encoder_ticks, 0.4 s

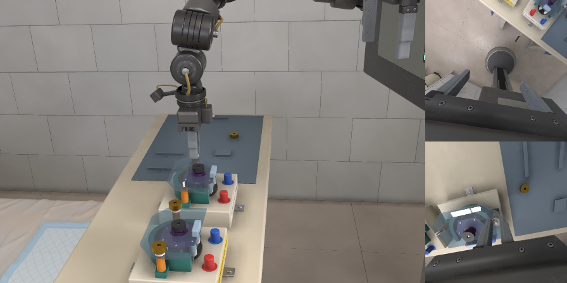R joints 100 13 -115 86 -67 11 2, 561 -128 108, 0 0 -100, -31 -95 0, 16. L joints 143 27 -83 144 -59 51 -135, 255 142 403, 0 0 -100, 0 -100 0, 110. Torso joints 828. Base. Camera 684 932 623, -14 -90 -42, -98 18 -4
3180,2193,735,3031,1281,2168,2067,16,3680,2355,1107,3685,1372,2626,512,110,828,0,0,2048

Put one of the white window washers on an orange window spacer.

3175,2194,734,3031,1284,2163,2065,0,3680,2354,1107,3685,1372,2626,512,110,828,0,0,2048
